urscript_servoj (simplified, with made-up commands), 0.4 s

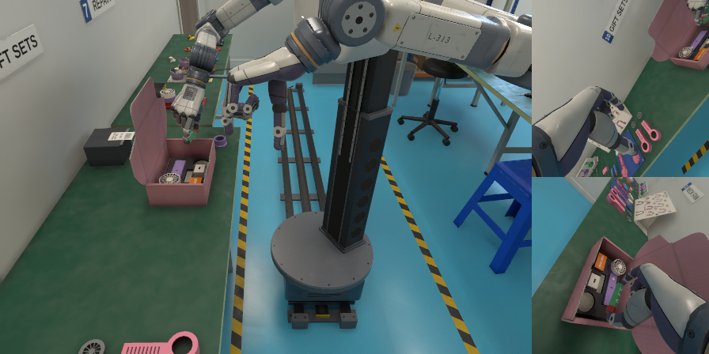R joints 42 43 -67 115 33 -60 21, 490 -102 128, 12 -12 -99, 70 71 0, 40, tips 15 10 124, 15 85 125, 6 45 63, -11 43 56, -22 42 51. L joints 65 81 -53 105 94 -55 -30, 556 391 392, 32 12 -94, -67 73 -14, 51, tips 15 6 125, 21 -77 126, 6 -44 74, -10 -40 66, -21 -39 60. Torso joints 810. Camera 780 826 671, -41 -69 -60, -86 51 0
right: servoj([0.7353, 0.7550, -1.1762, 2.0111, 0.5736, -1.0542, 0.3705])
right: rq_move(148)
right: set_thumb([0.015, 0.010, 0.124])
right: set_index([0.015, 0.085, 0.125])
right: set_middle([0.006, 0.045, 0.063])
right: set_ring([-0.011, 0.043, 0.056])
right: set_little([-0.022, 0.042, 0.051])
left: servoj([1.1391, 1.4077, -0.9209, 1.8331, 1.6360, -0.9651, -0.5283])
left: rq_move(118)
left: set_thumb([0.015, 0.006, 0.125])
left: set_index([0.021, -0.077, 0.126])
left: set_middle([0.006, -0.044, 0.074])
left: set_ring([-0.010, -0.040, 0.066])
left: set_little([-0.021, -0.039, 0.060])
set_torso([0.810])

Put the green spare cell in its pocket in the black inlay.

right: servoj([0.8262, 0.6127, -1.2496, 1.7488, 0.7674, -0.8892, 0.0506])
right: rq_move(188)
right: set_thumb([0.015, 0.021, 0.123])
right: set_index([0.015, 0.073, 0.125])
right: set_middle([0.006, 0.044, 0.063])
right: set_ring([-0.011, 0.043, 0.055])
left: servoj([1.1394, 1.4091, -0.9201, 1.8353, 1.6372, -0.9647, -0.5272])
left: set_thumb([0.016, 0.006, 0.125])
left: set_middle([0.006, -0.044, 0.075])
left: set_little([-0.021, -0.039, 0.059])
